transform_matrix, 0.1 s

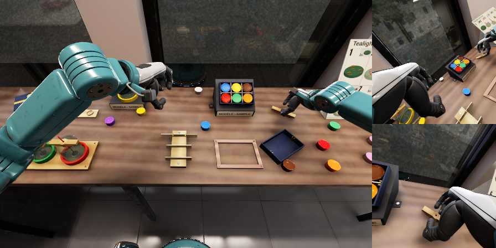R 612 -390 898, 17 30 -94, 86 -50 0, 19, tips 17 23 106, 17 71 108, 6 43 74. L 485 51 1078, 15 -29 -94, -93 28 -23, 19, tips 17 -23 106, 17 -71 108, 6 -44 74. Base. Head 0 51. Camera 132 0 1394, 63 0 -78, 0 -100 0
right matrix: 0.474 0.864 0.171 0.612 0.810 -0.504 0.300 -0.390 0.346 -0.004 -0.938 0.898; gripper: 0.019; thumb: 0.017 0.023 0.106; index: 0.017 0.071 0.108; middle: 0.006 0.043 0.074
left matrix: -0.336 -0.930 0.146 0.485 -0.913 0.284 -0.294 0.051 0.232 -0.232 -0.945 1.078; gripper: 0.019; thumb: 0.017 -0.023 0.106; index: 0.017 -0.071 0.108; middle: 0.006 -0.044 0.074
base: 0.000 0.000 0.000
head: 0.000 0.892

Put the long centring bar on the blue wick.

right matrix: 0.513 0.836 0.195 0.628 0.784 -0.549 0.291 -0.414 0.350 0.003 -0.937 0.882; thumb: 0.017 0.024 0.106; middle: 0.006 0.044 0.073
left matrix: -0.336 -0.930 0.145 0.485 -0.913 0.284 -0.294 0.051 0.232 -0.231 -0.945 1.078; middle: 0.006 -0.043 0.073
